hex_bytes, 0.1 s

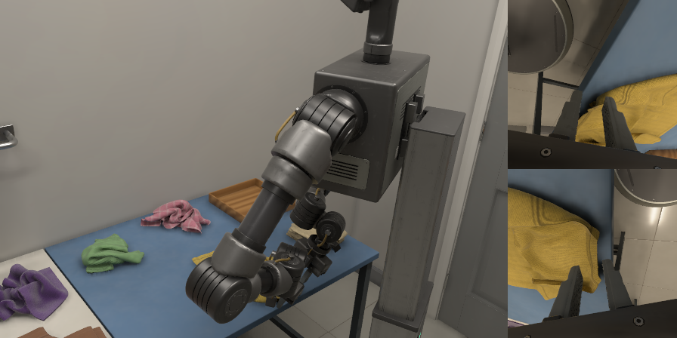R 155 899 1190, -42 91 2, 69 33 -64, 26. L 94 897 1101, -10 91 40, -79 -32 53, 26. Base. Camera 1755, 2 41 91, 100 -4 0

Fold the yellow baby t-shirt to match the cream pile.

7D973C8367D880982DBD18088677FE83A82873CAC4800800800
